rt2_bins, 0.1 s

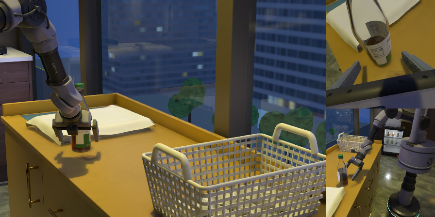R 79 685 877, -19 71 -68, 97 26 0, 110. Camera 846 -946 1383, -27 94 -22, 96 28 1

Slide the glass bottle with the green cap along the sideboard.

0 127 136 124 128 128 128 0
